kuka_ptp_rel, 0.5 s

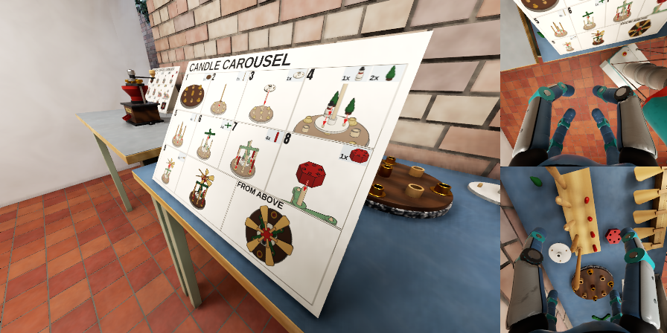R joints 61 98 -41 104 -74 102 116, 387 -479 1038, 0 0 -100, 0 100 0, 126, tips 0 -73 123, 72 0 123, 0 72 123, -72 0 123. L joints 97 80 -51 131 -64 101 -12, 326 252 1096, 17 0 -98, 1 -100 0, 40, tips 0 27 123, 27 0 123, 0 -27 123, -27 0 123. Torso joints 383. Base. Head 8 27. Camera 168 14 1004, 88 13 -46, 14 -99 0

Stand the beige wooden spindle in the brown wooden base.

R: PTP_REL {A1 0.03, A2 0.09, A3 0.06, A4 0.15, A5 0.08, A6 0.10, A7 0.11}
L: PTP_REL {A1 -0.30, A2 0.05, A3 -0.01, A4 -0.34, A5 -0.20, A6 -0.03, A7 -0.71}
L: GRIP(39.9)
SET_base({forward 4.2, left -1.8, turn_left 2.96})
